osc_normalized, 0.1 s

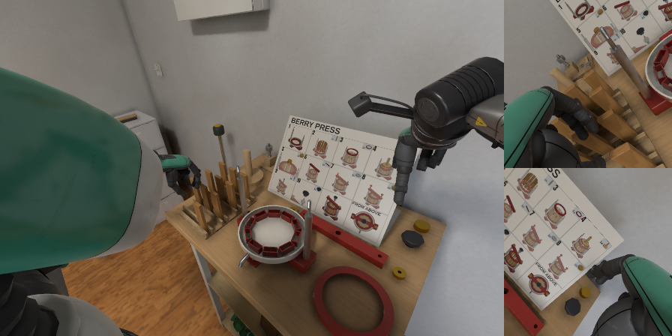R 559 -263 293, 0 1 -100, 100 -1 0, 96, tips 15 -12 123, 23 106 124, 6 106 125, -10 40 66, -21 39 60. L 479 243 184, 11 -3 -99, -96 27 -11, 27, tips 15 -26 124, 23 -67 125, 6 -68 125, -10 -40 66, -21 -39 60. Base. Camera 119 -205 580, 71 44 -54, 47 -88 -10

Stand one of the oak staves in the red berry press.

[0.000, 0.000, 0.000, 0.000, 0.000, 0.000, -1.00, 0.000, 0.000, 0.000, 0.000, 0.000, 0.000, 0.000, 0.000, 0.000, 0.000, 0.000, 0.000, 0.000, 0.000, 0.000, 0.005, -0.011, -0.033, 0.000, 0.000, 0.000, 0.43, 0.000, 0.000, 0.000, 0.000, 0.000, 0.000, 0.000, 0.000, 0.000, 0.000, 0.000, 0.000, 0.000, 0.000, 0.000, 0.000, 0.000, 0.000]
